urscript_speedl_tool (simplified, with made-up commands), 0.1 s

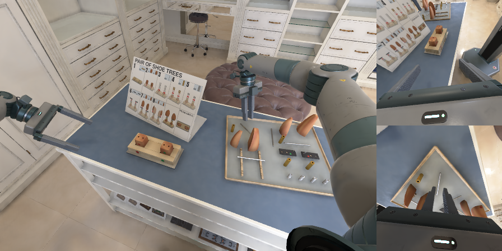R 292 599 632, 16 94 -31, 89 0 46, 24. L -425 545 474, 79 62 2, 2 0 -100, 128. Base. Head -19 46. Camera 679, 0 72 69, 100 0 0

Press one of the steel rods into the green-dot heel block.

right: speedl(in_tool([0.000, -0.003, 0.011, 0.00, 0.00, 0.00]), a=5)
right: rq_move(207)
left: speedl(in_tool([0.000, 0.000, 0.000, 0.00, 0.00, 0.00]), a=5)
left: rq_move(0)
set_base([0.000, 0.000, 0.00])
set_head([0.00, 0.00])
